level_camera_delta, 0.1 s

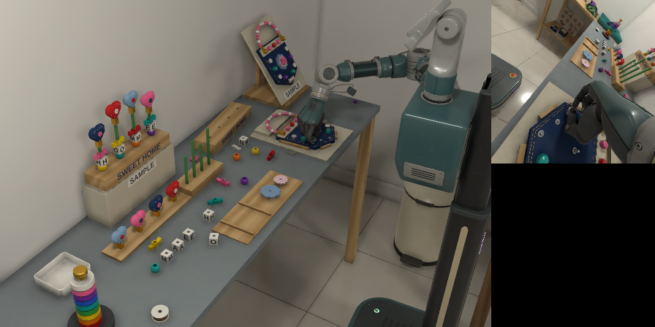R 228 1119 1750, 0 100 0, -51 -1 -86, 6, tips 18 32 107, 18 60 108, 6 45 64, -10 43 56, -21 42 51. Base. Camera 1155, 0 57 82, 100 0 0

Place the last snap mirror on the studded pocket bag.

R499507500500500500494t501507497i501493497m500500500r500500501l500500500 B500500500
